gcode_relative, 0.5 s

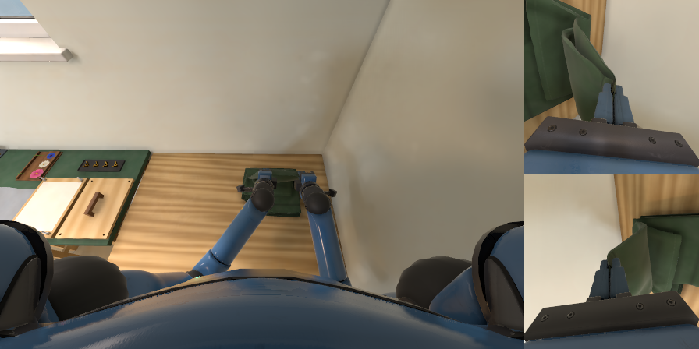R 520 -167 1096, 84 3 -55, -55 -1 -84, 6. L 533 -15 1096, 83 -7 -55, 55 -4 84, 6. Base. Head 0 57. Camera 100 0 1755, 54 0 -84, 0 -100 0

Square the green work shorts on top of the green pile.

T1 G91 G1 X36.4 Y0.0 Z73.1 A-0.2 B1.9 C0.0 S3.4
T2 G91 G1 X36.8 Y-0.2 Z73.0 A0.2 B2.0 C-0.1 S3.6
